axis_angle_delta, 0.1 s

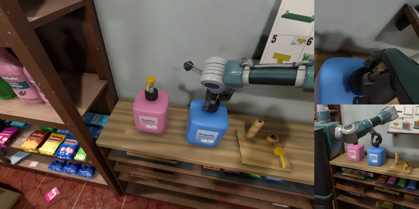R 582 -219 217, 0 0 -100, 72 -70 0, 70, tips 15 4 124, 24 89 125, 6 89 125, -10 40 65, -22 40 59. Base. Camera 135 -3 650, 71 1 -71, 1 -100 0

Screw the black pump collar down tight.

position: 0.0 -0.2 -0.2; rotation: 0.00 -0.02 1.00 29.0; gripper: 6.9; thumb: 0.0 0.0 0.0; index: 0.0 0.0 0.0; middle: 0.0 0.0 0.0; ring: 0.0 0.0 0.1; little: 0.0 0.0 0.1
base: 0.0 0.0 0.0
